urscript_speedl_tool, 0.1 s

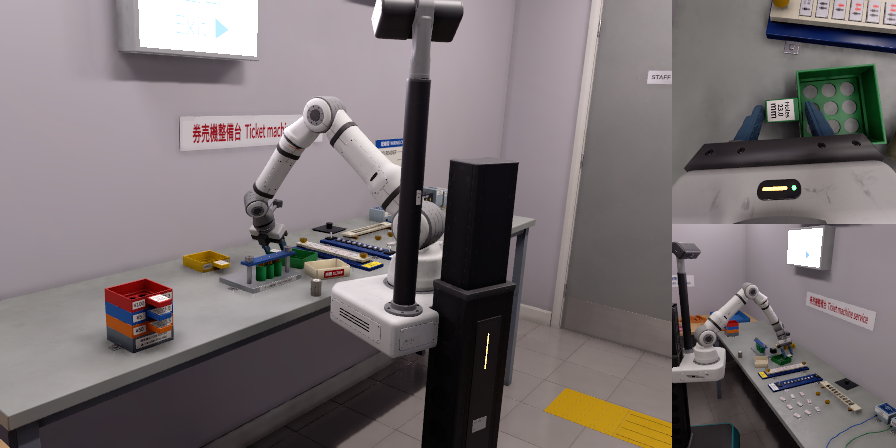R -176 546 1927, 25 83 51, 90 0 -44, 59. Base. Camera 576, 1 22 97, 100 -4 0

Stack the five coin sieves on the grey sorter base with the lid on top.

speedl(in_tool([0.000, 0.000, 0.000, 0.00, 0.00, 0.00]), a=5)
rq_move(121)
set_base([0.000, 0.000, 0.00])
